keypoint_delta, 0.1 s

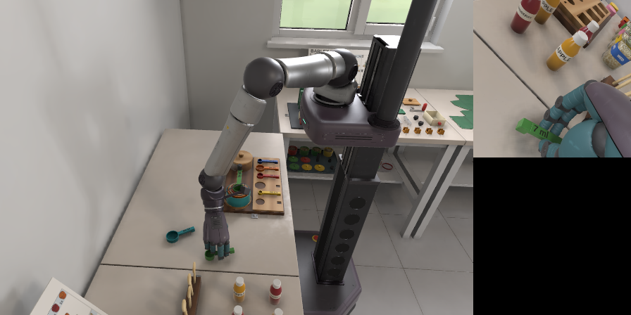R -34 814 613, 0 100 0, 17 0 -99, 8, tips 15 35 124, 24 57 125, 6 59 125, -10 40 62, -21 40 55. Base. Camera 845, 1 59 81, 100 -2 0

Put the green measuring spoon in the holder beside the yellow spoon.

R520461527503500493499500508t501510497i499495499m500496498r500500498l500501498 B500500500
